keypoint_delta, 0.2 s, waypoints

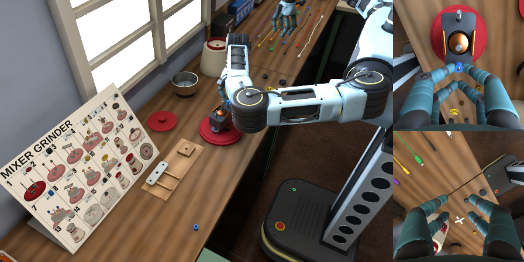R 382 614 1255, 0 100 0, 44 0 -90, 36, tips 19 -26 131, 19 26 131, -19 26 131, -19 -26 131. L 128 688 865, 0 100 0, -77 0 64, 8, tips 19 12 131, 19 -12 131, -19 -7 130, -19 4 130. Base. Camera 815, 0 70 71, 100 0 0

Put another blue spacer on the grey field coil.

R500500500498500504502500496t500500500i500500500m500500500r500500500 L501506500505499494493499504t500492497i498513494m500511495r500489494 B500500500
